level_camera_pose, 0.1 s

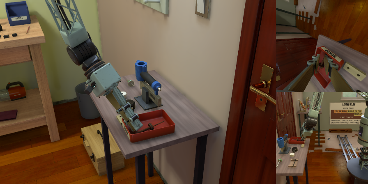R -33 623 880, 56 74 -37, -40 63 66, 20. Base. Camera 672, -2 48 88, 100 3 0
R492656470556574463460563566020 B500500500

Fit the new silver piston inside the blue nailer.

R490649472555575463462562568024
